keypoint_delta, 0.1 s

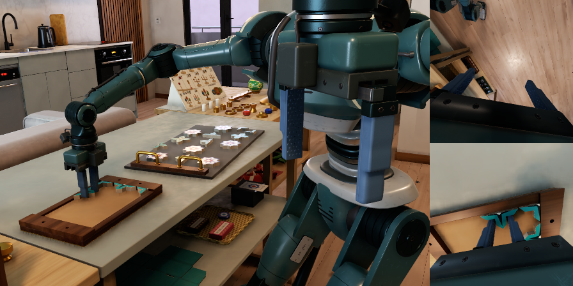R -347 447 1071, -1 100 1, 43 0 90, 29. L 100 140 382, 0 100 0, 36 0 -93, 110. Base. Camera 479, -1 29 96, 100 3 0

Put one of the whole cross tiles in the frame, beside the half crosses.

R501483502484500469516500529 B500500500
